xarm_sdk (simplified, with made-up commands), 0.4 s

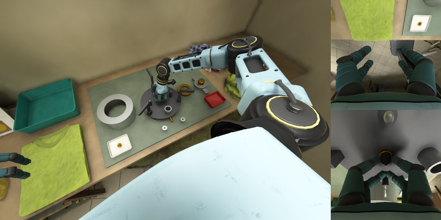R 492 -242 74, 2 22 -98, -100 9 0, 19, tips 18 -17 131, 19 18 131, -19 7 128, -19 -7 128. L 347 294 313, 0 -3 -100, -11 -99 3, 62, tips 19 39 131, 19 -39 131, -19 -39 131, -19 39 131. Base. Head -34 59. Camera 110 -37 665, 43 -29 -86, -56 -83 0
right.set_servo_cartesian([492.3, -242.3, 74.4, 179.7, 12.8, -95.2])
right.set_gripper_position(145)
right.move_thumb(18.3, -17.4, 130.8)
right.move_index(18.6, 17.9, 131.3)
right.move_middle(-18.6, 7.2, 127.6)
right.move_ring(-18.6, -6.9, 127.9)
left.set_servo_cartesian([346.8, 294.1, 313.2, 178.5, -0.2, -6.4])
left.set_gripper_position(470)
left.move_thumb(18.6, 39.0, 131.2)
left.move_index(18.6, -38.9, 131.1)
left.move_middle(-18.6, -38.6, 131.2)
left.move_ring(-18.6, 38.6, 131.3)
base.move(0.0, 0.0, 0.0)
head.move(-33.9, 59.0)

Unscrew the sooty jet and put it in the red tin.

right.set_servo_cartesian([506.0, -252.8, 74.9, 180.1, 12.9, -157.8])
right.set_gripper_position(180)
right.move_thumb(18.4, -19.2, 130.6)
right.move_index(18.6, 19.9, 131.1)
right.move_middle(-18.6, 15.8, 129.0)
right.move_ring(-18.6, -15.5, 129.3)
left.set_servo_cartesian([346.3, 294.1, 313.3, 178.5, -0.2, -6.4])
left.set_gripper_position(472)
left.move_thumb(18.6, 39.2, 131.2)
left.move_index(18.6, -38.4, 131.2)
left.move_middle(-18.6, -38.4, 131.2)
left.move_ring(-18.6, 38.9, 131.3)
base.move(-0.1, 0.0, 0.0)
